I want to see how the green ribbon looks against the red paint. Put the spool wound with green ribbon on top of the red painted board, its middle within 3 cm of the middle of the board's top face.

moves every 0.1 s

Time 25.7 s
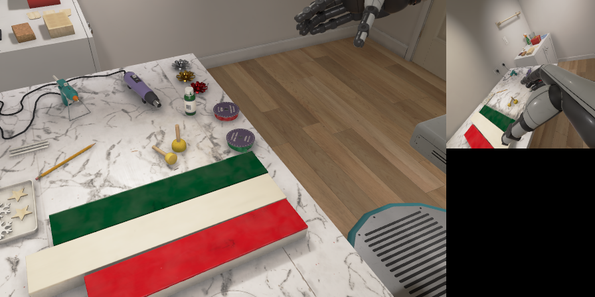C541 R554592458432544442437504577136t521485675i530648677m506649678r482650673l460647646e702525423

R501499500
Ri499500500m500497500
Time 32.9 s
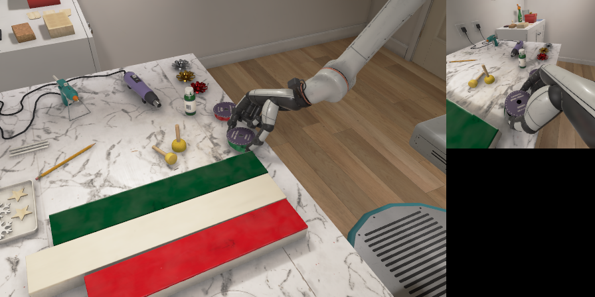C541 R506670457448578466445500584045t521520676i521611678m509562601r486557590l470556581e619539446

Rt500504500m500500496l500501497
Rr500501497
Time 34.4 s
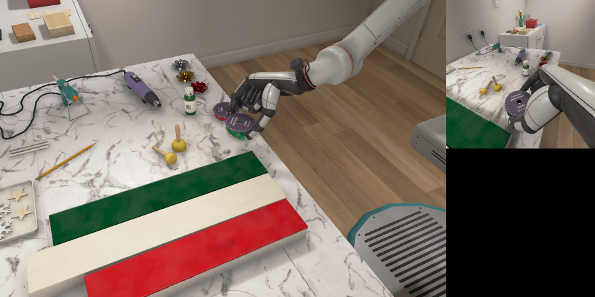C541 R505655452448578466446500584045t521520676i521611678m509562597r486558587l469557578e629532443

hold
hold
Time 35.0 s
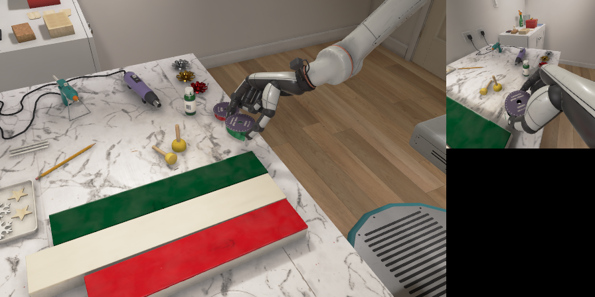C541 R505655451448578466445500584045t521520676i521611678m509562597r486558586l469557578e629532442

R493492469500501500500
R491492462
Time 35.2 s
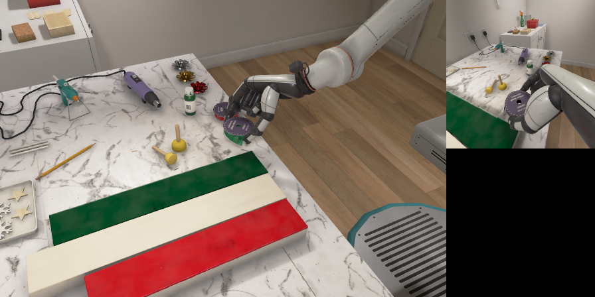C541 R503653444448578466446500584045t521520676i521611678m509562597r486558586l469557578e629531440

R489493456500501501500
R489494452
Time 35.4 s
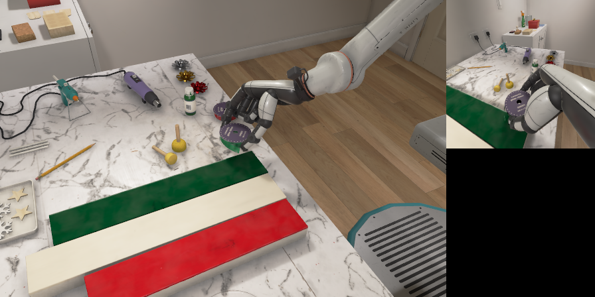C541 R501652437447578467447500585045t521520676i521611678m509562597r486558586l469557578e629532436

R488494450500501501500
R488495449
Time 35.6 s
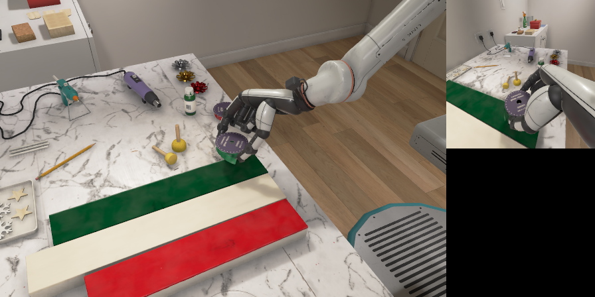C541 R498651424446578467448500585045t521520676i521611678m509562597r486558586l469557578e627533431

R488497449
R488497450499500501500
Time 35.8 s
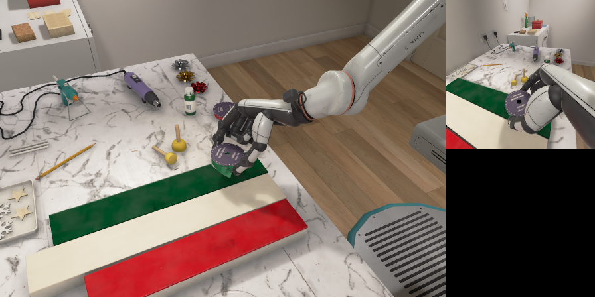C541 R495650412446578467448499585045t521520676i521611678m509562597r486558586l469557578e625535426

R488498450499501501500
R488499450499501501500
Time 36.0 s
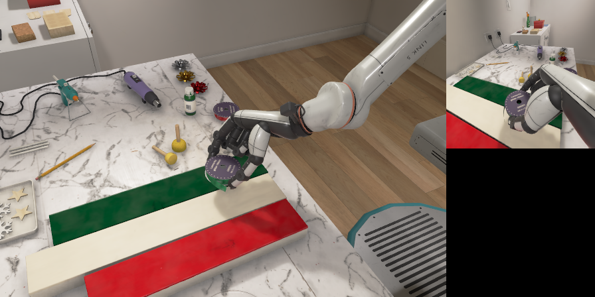C541 R493650404445577467448500586045t521520676i521611678m509562597r486558586l469557578e623538422

R487500449
R487501450499500501500
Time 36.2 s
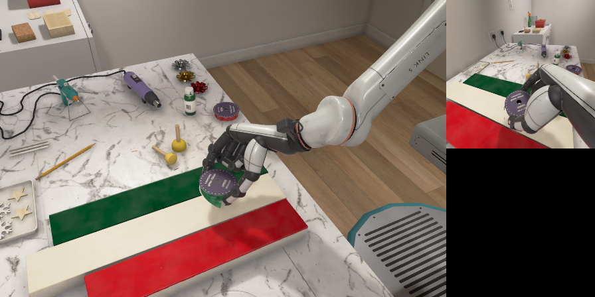C541 R490650393445577468449500586045t521520676i521611678m509562597r486558586l469557578e621541416

R488502452499501502500
R489504453
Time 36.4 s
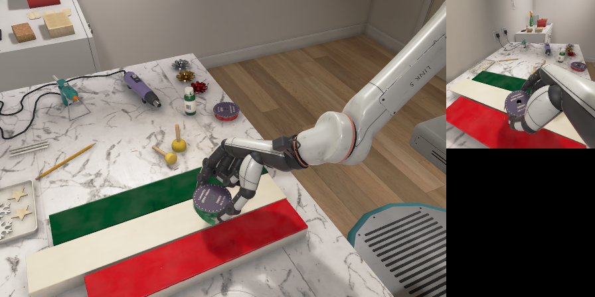C541 R487651382444577468450500586045t521520676i521611678m509562597r486558586l469557578e618545411

R490508458
R492512466
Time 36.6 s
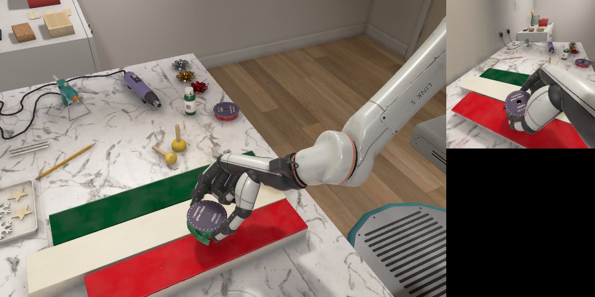C541 R485652371444576468450500587045t521520676i521611678m509562597r486558586l469557578e616550406

R494515476499500501500
R497517485
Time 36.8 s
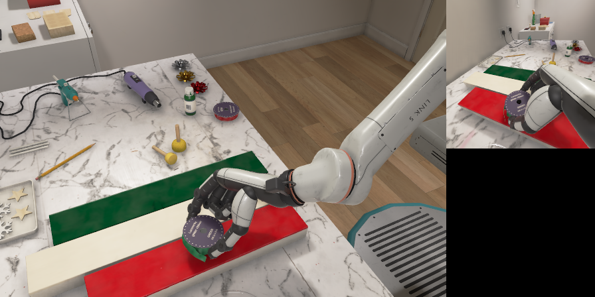C541 R483655364444576468450500587045t521520676i521611678m509562597r486558586l469557578e614555402

R499515493
R500511499
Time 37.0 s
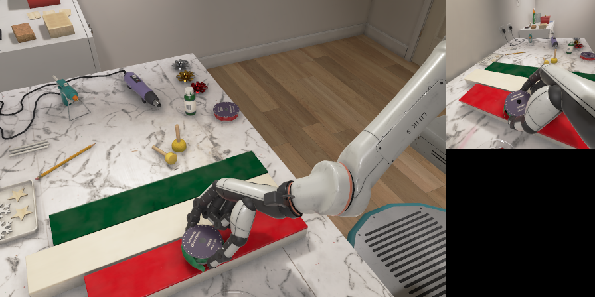C541 R483660361443576468451500587045t521520676i521611678m509562597r486558586l469557578e612558401

R500504501
hold
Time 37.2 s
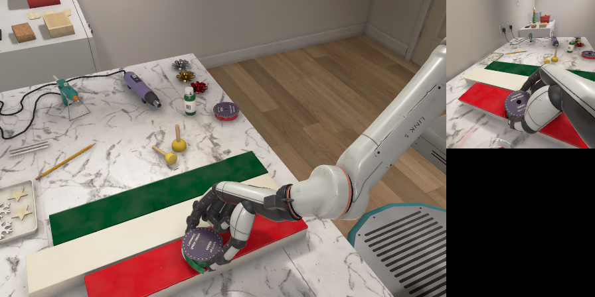C541 R483661361443576468450500587045t521520676i521611678m509562597r486558586l469557578e612558400

R501499501500500500500
hold
Rr500501499
Rt500499500i500502500m500500502r500501501l501500501
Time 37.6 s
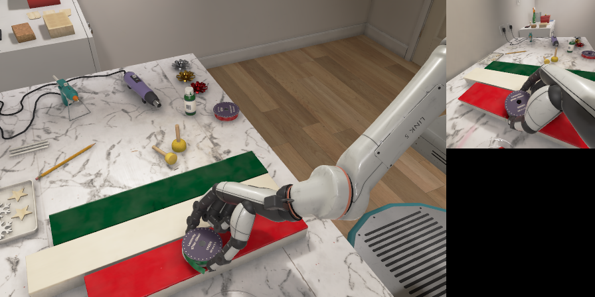C541 R483662361443576468450500587045t521520676i521611678m509562597r486558586l469557578e612558400

Rt500488501i500513501m500500505r500500503l500500502
Rt500481500i500520500m500500508r500499507
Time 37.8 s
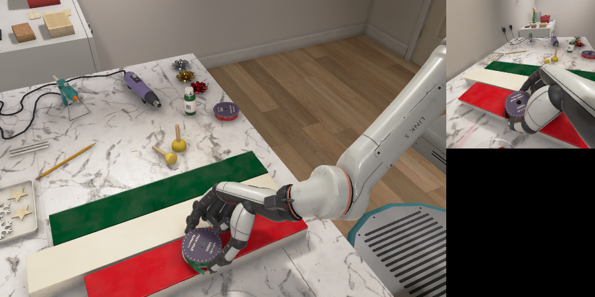C541 R483662361443576468450500587056t521513677i521619679m509562601r486558589l469557580e612558400

Ri500520500r500499506l500500502
Ri500509499r500500503l500500502
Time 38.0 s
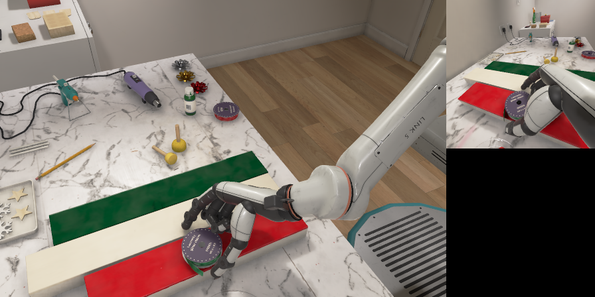C541 R483662361443576468450500587073t521502677i521632679m509562605r486557593l469557581e612558400

Rt500497500r500500501l500500502
Rl500500502
R501498501
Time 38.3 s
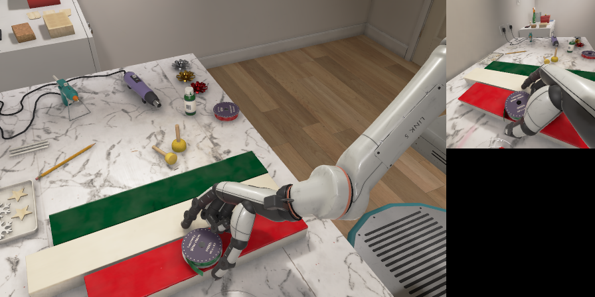C541 R483662361443576468450500587075t521500677i521633678m509562606r486557593l469557583e612558400

R502492502i500499500l501499501
R504485504l501499501
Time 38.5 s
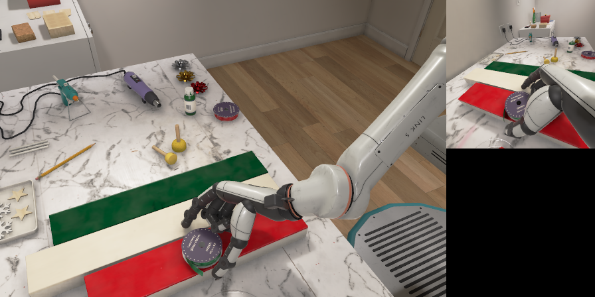C541 R483661361443576468450500587075t521500677i521632678m509562606r486557593l469557583e612557401

R508476506l501499501
R512470507
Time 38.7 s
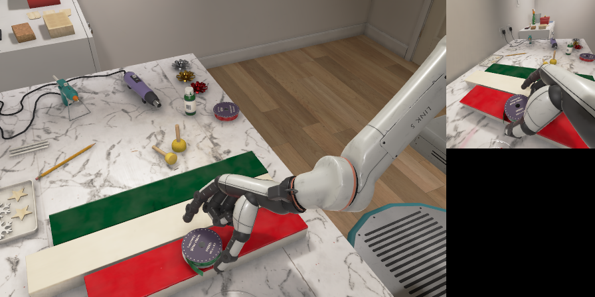C541 R484656363443575467450500587075t521500677i521632678m509562606r486557594l470556584e615554402

R514467508
R516467509501501499500
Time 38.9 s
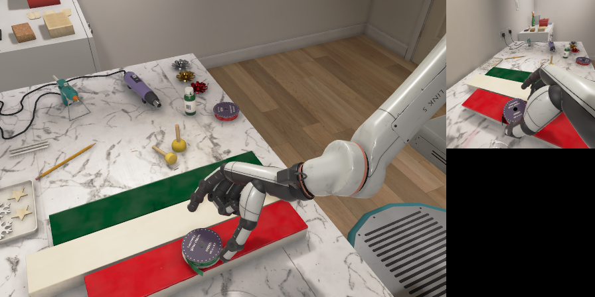C541 R487649364443575467450500587075t521500677i521632678m509562606r486557594l470556584e618549404

R516469509
R514474507
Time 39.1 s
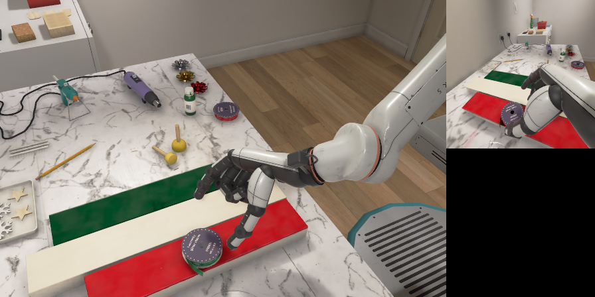C541 R491642366443576468451500587075t521500677i521632678m509562606r486557594l470556584e623544407

R512480507
R509485505
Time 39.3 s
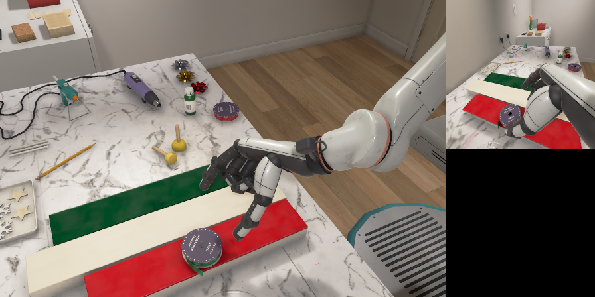C541 R493638367443576468451500587075t521500677i521632678m509562606r486557594l470556584e626540408

R505491503
hold
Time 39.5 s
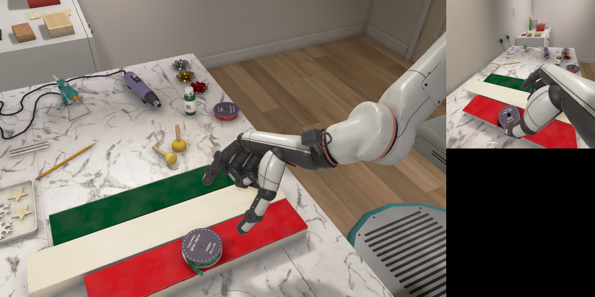C541 R494635368443576469451500587075t521500677i521632678m509562606r486557594l470556584e627539409

hold
hold
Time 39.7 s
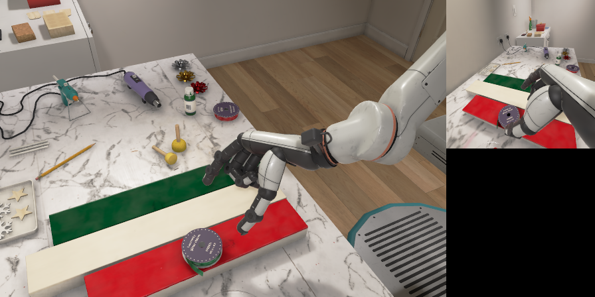C541 R494635368443576469451500587075t521500677i521632678m509562606r486557594l470556584e627539409

hold
hold
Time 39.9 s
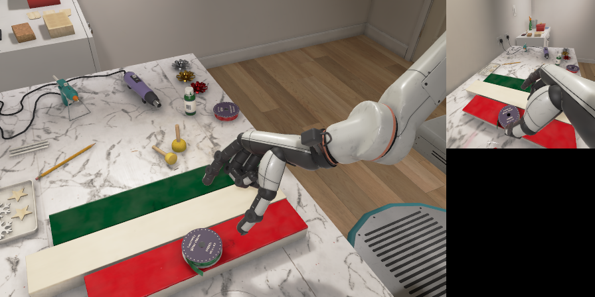C541 R494635368443576469451500587075t521500677i521632678m509562606r486557594l470556584e627539409

hold
hold
